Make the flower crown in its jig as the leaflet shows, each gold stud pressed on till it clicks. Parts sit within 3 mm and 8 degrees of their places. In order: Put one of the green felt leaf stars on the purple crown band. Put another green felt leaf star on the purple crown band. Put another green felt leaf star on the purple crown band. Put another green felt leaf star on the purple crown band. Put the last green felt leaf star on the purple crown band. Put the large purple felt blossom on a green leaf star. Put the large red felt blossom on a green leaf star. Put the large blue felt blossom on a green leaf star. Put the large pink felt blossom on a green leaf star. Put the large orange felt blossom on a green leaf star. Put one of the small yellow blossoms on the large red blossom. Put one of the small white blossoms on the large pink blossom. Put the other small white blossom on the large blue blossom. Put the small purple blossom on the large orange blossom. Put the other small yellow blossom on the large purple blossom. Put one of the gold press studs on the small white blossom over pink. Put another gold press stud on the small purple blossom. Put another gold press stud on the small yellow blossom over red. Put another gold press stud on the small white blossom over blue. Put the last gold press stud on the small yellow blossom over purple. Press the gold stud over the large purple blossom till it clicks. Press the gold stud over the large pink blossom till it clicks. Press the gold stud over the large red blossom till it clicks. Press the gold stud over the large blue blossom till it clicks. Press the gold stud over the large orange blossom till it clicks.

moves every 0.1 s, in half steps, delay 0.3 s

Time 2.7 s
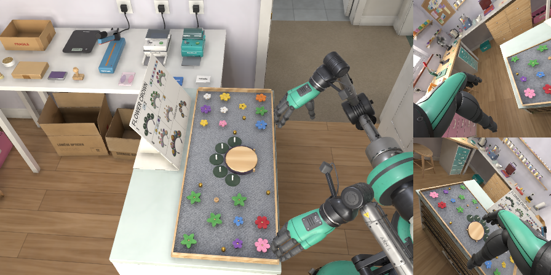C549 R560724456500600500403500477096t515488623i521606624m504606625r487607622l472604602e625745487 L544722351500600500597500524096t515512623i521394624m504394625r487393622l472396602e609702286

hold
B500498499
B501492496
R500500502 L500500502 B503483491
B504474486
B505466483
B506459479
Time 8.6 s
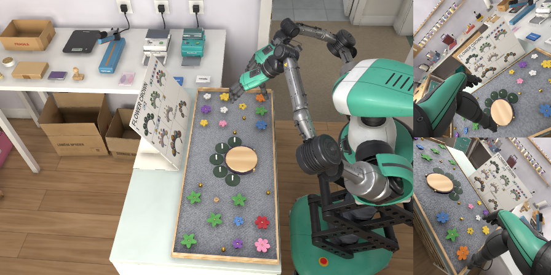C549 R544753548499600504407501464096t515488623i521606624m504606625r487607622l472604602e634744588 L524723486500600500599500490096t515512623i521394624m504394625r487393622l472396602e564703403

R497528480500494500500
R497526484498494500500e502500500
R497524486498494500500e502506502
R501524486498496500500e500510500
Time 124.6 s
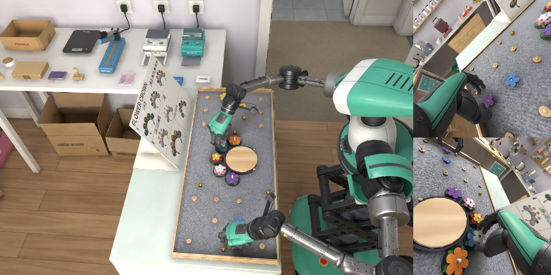C549 R498787489500600500432500427023t515527625i524567626m506564625r490543556l478542551e575764557 L508788381500600500597500476051t514487624i524420625m506420626r490460566l479461559e606746333

R500506500500502500500 L500510500
R500506500500504500500 L500510500
R502506500500506500500 L500510500
R502508500500508500500
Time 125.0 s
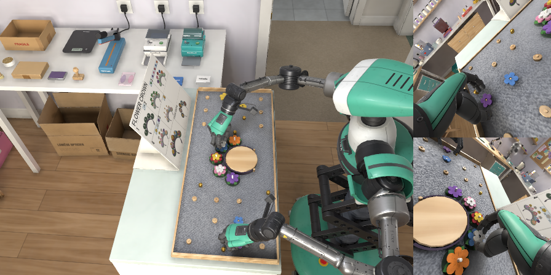C549 R498788489500600500432500427023t515527625i524567626m506564625r490543556l478542551e576764557 L508790381500600500597500476051t514487624i524420625m506420626r490460566l479461559e606746333

R500506500500506500500
Rt501510497i499493498m500497498
R500500500
Rm500497499
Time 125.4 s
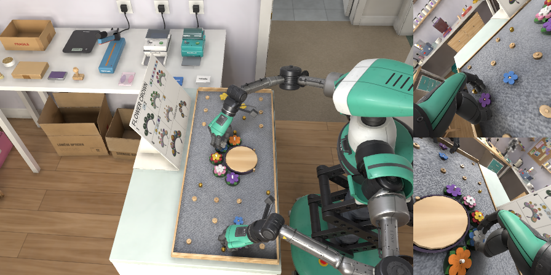C549 R498790489500600500428500430023t515527625i524567626m506564625r490543556l478542551e576765557 L508792381500600500597500476051t514487624i524420625m506420626r490460566l479461559e606747333

hold
hold
Rt501507499i499496499m500498499 Lt501496500i499504500m500505499
Rt500502500i500499500m500499500 Lt501495500i499505500m500506499
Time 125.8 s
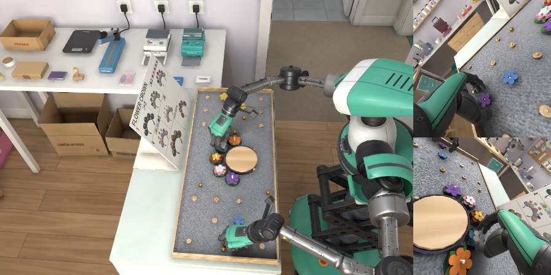C549 R498790489500600500428500430024t515527624i524566626m506564625r490543556l478542551e576765557 L508792381500600500597500476051t514487624i524420625m506420626r490460566l479461559e606747333

Rt500499500i500501500m500501500 Lt500495500i500505500
Rt500499500i500501500m500502500 Lt500496500i500505500m500505500
Rt500498500i500502500m500502500 Lt500496500i500505500m500504500
Rt500498500i500503500m500503500 Lt500496500i500505500m500504500
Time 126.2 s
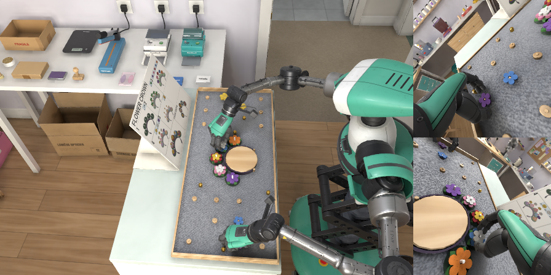C549 R498790489500600500428500430025t515526625i525567626m506565625r490543556l478542551e576765557 L508792381500600500597500476043t515483624i523424625m506425625r490460566l479461559e606747333

Rt500495500i500506500m500507500r500499502l500499501 Lt500496500i500505500m500504500
Rt500496500i499504500r500500504l501497503 Lt500496500i500505500m500504500
Rr500499504l500499504 Lt500496500i500505500m500504500
Rl501499503 Lt500496500i500505500m500504500
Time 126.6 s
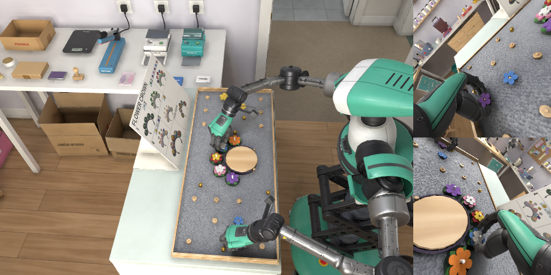C549 R498790489500600500428500430030t515524625i525570626m506568625r490543556l478542551e576765557 L508792381500600500597500476033t515478624i524430625m506430625r490460566l479461559e606747333

Rr500497504l500501504 Lt500501500i500499500m500504500
Rr500498504l501499504 Li500499500m500504501
Rr500499505l501499504 Lm500505500
Rr500500502 Lt500493499i500504499m500500499
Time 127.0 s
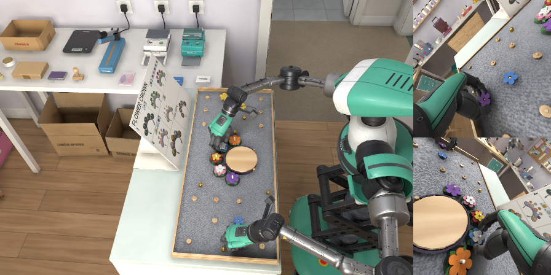C549 R498790489500600500428500430038t515520624i524573626m506573625r490542561l478540555e576765557 L508792381500600500597500476027t515476625i524434626m506435625r490460566l479461559e606747333

Rr500500502l500500501 Lt501489498i499506499m500501498r500499498l500500498
Lt500491499i499505499r500500497
R500496500 L500496500t501492499i499506499m500503499r500500497l500500497
R502484502500502500500 L500484500t501491498m500504499r500500497
